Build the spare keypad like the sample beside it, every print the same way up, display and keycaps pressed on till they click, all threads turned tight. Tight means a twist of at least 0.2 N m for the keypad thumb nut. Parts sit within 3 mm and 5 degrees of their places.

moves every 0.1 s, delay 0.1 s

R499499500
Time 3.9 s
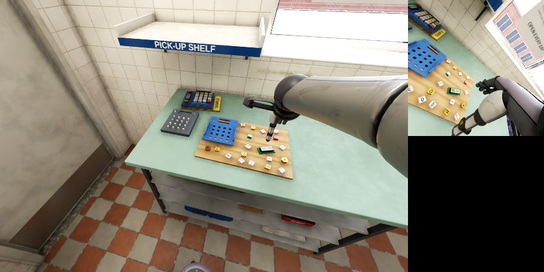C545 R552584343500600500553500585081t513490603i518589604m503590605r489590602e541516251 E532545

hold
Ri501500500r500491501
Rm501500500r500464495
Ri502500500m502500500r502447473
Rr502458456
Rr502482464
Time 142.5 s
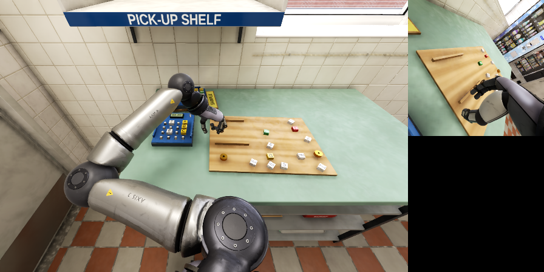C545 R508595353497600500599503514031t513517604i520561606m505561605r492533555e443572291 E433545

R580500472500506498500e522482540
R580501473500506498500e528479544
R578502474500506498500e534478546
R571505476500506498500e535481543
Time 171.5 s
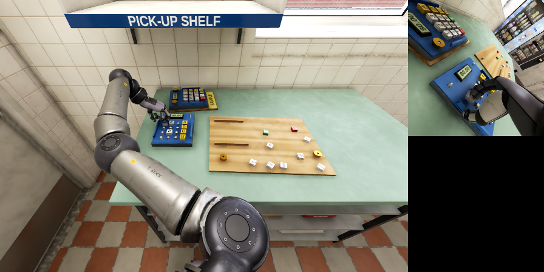C545 R452603379497600501600503500029t512517604i520559605m505560604r492534555e450569306 E433545

Ri499505501m500503502
Ri499506502m500504503
Rm500505503
Ri499507503
R496516500i499508503m501506504
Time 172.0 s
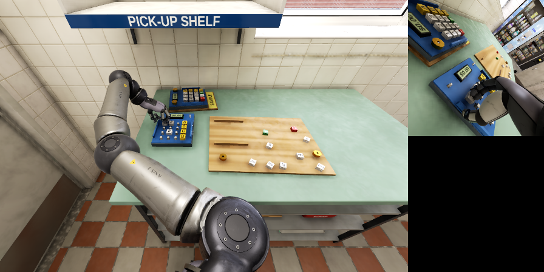C545 R452603380498600502600502500028t512517604i520558604m505558603r492534555e450569307 E433545

R497510500498500502500i499509503m501507504
R497504499498498502500i499509503
R498503498498492502500i499509502m501507503
R499503497498485502500m501506503
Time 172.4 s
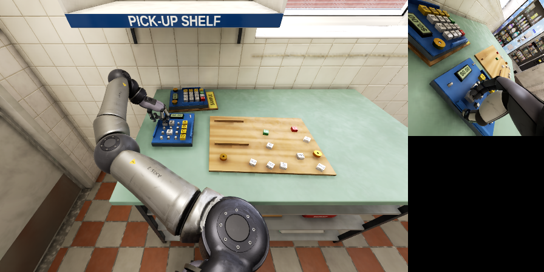C545 R451603379498600501600502502031t512517604i520560606m505561605r492534555e450568306 E433545

R500504496499482502500i499507501
R501502497499483501500
R501495498499488501500i499504500
R501487499i500502500m500505501e498496496
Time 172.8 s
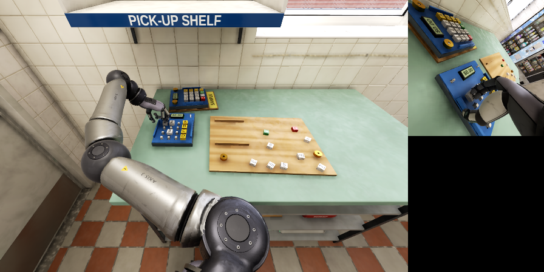C545 R451602378497600500598503520034t512517604i519566607m506562607r492534555e447568299 E433545

R501485499i500500499
Ri501495499m500499499
Ri501495499m500496498
hold
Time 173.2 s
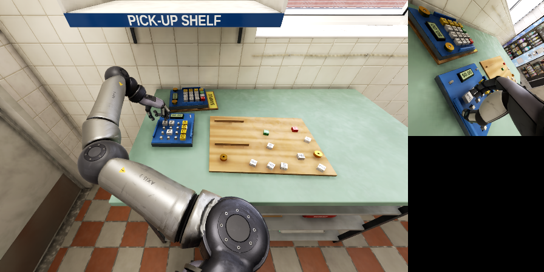C545 R451599377496600499597504522035t512517604i519564606m506565607r492534555e447567299 E433545

hold
Ri500499500m500499500
R502498499
R507494497
R516489495500498500500
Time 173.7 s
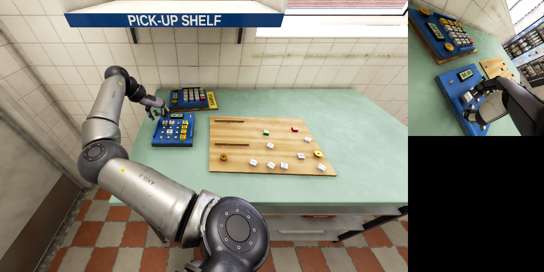C545 R452599377496600499597504522032t512517604i520561605m506562606r492534555e447567298 E433545

R533488492500493500500
R551490490500487500500
R569494489501482499500e492492477
R582497490501478499500e495489481
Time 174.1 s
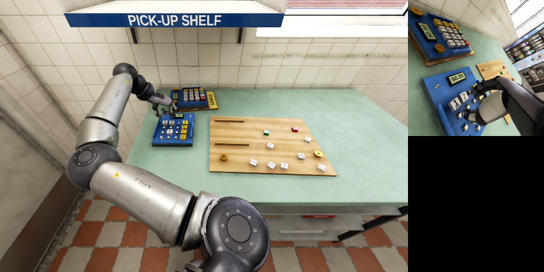C545 R464595375496600499594504533031t512517604i520561605m506562606r492534555e445564293 E433545

R589498492501476499500e500484491
R593498494501475498500e506476501
R594499494501475498500e514467512
R595499493500475498500e523457520
